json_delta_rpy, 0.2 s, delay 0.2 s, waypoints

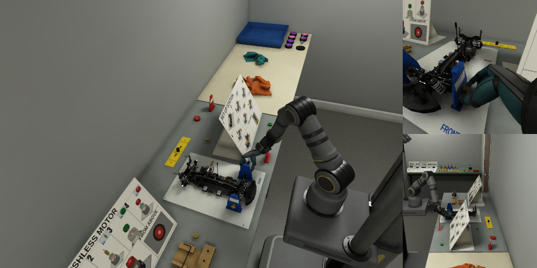R 395 -107 49, -9 65 -75, 99 1 -12, 13, tips 13 22 104, 13 59 105, 6 37 57. Base. Camera 230 706 1066, 32 -66 -68, -92 -38 -6

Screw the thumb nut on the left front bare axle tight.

{"arm": {"position": {"x": -3.9, "y": -0.3, "z": -1.9}, "rotation": {"roll": -0.6, "pitch": -46.3, "yaw": -0.5}, "grip": 0.09, "thumb": {"thumb_x": -1.0, "thumb_y": 4.1, "thumb_z": 1.0}, "index": {"index_x": -0.1, "index_y": -4.6, "index_z": 0.2}, "middle": {"middle_x": 0.0, "middle_y": 0.1, "middle_z": 4.2}}, "base": {"forward": 0.3, "left": -0.8, "turn_left": 0.0}}
